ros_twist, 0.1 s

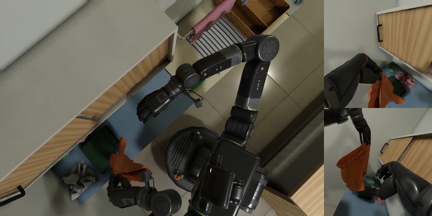R 410 -89 343, 15 56 -81, 44 70 56, 39, tips 15 20 124, 21 74 125, 4 74 125, -13 75 122, -28 77 109. L 419 153 423, 55 -19 -81, -57 -79 -20, 0, tips 15 -42 124, 21 -53 127, 4 -46 125, -12 -47 122, -28 -49 110. Base. Camera 341 -52 1179, 5 -11 -99, -90 -45 0

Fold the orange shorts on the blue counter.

right_twist: {linear: {x: 0.002, y: -0.003, z: -0.001}, angular: {x: 0.00, y: 0.00, z: 0.00}}
right_gripper: {position: 0.039}
right_thumb: {thumb_x: 0.000, thumb_y: 0.000, thumb_z: 0.000}
right_index: {index_x: 0.000, index_y: 0.000, index_z: 0.000}
right_middle: {middle_x: 0.000, middle_y: 0.000, middle_z: 0.000}
right_ring: {ring_x: 0.000, ring_y: 0.000, ring_z: 0.000}
right_little: {little_x: 0.000, little_y: 0.000, little_z: 0.000}
left_twist: {linear: {x: 0.002, y: -0.003, z: 0.000}, angular: {x: 0.00, y: 0.00, z: 0.00}}
left_gripper: {position: 0.000}
left_thumb: {thumb_x: 0.000, thumb_y: 0.000, thumb_z: 0.000}
left_index: {index_x: 0.000, index_y: 0.000, index_z: 0.000}
left_middle: {middle_x: 0.000, middle_y: 0.000, middle_z: 0.000}
left_ring: {ring_x: 0.000, ring_y: 0.000, ring_z: 0.000}
left_little: {little_x: 0.000, little_y: 0.000, little_z: 0.000}
cmd_vel: {linear: {x: -0.019, y: 0.010}, angular: {z: -0.40}}
